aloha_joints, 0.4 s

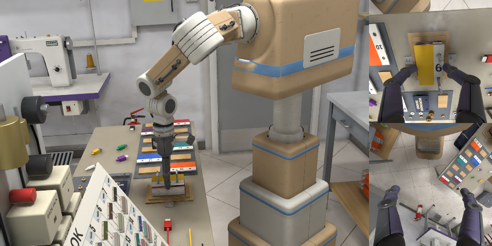R joints 149 -16 -129 50 62 107 -157, 283 31 527, 0 0 -100, 0 100 0, 126, tips 0 -74 146, 0 74 147. L joints 79 129 -121 125 -53 -15 43, 15 533 53, 0 0 -100, -81 58 0, 50, tips 0 33 146, 0 -34 146. Torso joints 611. Base. Camera -804 1058 623, 75 -55 -38, -61 -79 -6
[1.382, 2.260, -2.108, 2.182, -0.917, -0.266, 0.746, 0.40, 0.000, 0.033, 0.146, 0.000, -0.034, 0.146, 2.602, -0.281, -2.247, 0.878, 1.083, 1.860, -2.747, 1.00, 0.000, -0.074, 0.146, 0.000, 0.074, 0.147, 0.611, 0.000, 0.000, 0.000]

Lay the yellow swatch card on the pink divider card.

[1.390, 2.255, -2.131, 2.176, -0.902, -0.277, 0.740, 0.29, 0.000, 0.031, 0.145, 0.000, -0.031, 0.146, 2.603, -0.281, -2.246, 0.878, 1.083, 1.860, -2.747, 1.00, 0.000, -0.074, 0.146, 0.000, 0.074, 0.147, 0.611, 0.000, 0.000, 0.000]
